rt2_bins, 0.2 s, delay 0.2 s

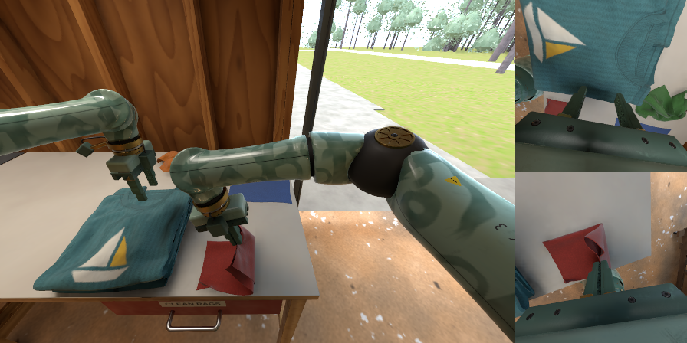R 447 53 930, 0 -27 -96, 0 -96 27, 2. L 562 301 989, 0 0 -100, 100 1 0, 52. Base. Head 0 36. Camera 184 0 1318, 81 0 -58, 0 -100 0

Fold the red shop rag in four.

0 128 136 125 123 129 128 254 128 128 128 128 128 128 135 128 128 128 128 128
